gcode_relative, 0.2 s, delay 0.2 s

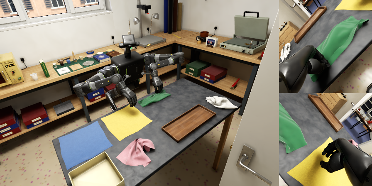R 469 -251 77, 0 0 -100, 94 34 0, 18, tips 15 30 124, 21 63 125, 4 63 125, -13 64 122, -28 66 110. L 401 49 17, 0 0 -100, -97 26 0, 0, tips 11 -52 121, 20 -43 123, 1 -52 127, -13 -47 122, -28 -49 109. Base. Camera 1363 -757 823, -71 46 -54, 58 81 -8

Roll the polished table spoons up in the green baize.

T1 G91 G1 X0.0 Y0.0 Z0.0 A0.0 B0.0 C0.0 S18.1
T2 G91 G1 X-5.4 Y1.8 Z-0.2
